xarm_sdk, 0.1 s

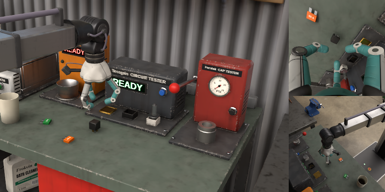R 775 -106 998, 8 0 -100, 100 -5 8, 47, tips 0 -31 133, 28 16 133, -27 16 133. Camera -160 -728 1504, 83 40 -39, 45 -89 5
arm.set_servo_cartesian([775.3, -106.4, 997.9, 175.7, -0.1, 86.9])
arm.set_gripper_position(281)
arm.move_thumb(0.0, -31.2, 133.0)
arm.move_index(27.6, 15.5, 133.0)
arm.move_middle(-27.1, 16.1, 132.8)

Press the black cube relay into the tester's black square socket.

arm.set_servo_cartesian([768.7, -99.7, 997.5, 179.9, -0.7, 87.3])
arm.move_thumb(0.0, -31.1, 132.9)
arm.move_index(27.7, 15.5, 132.9)
arm.move_middle(-27.3, 15.8, 132.9)
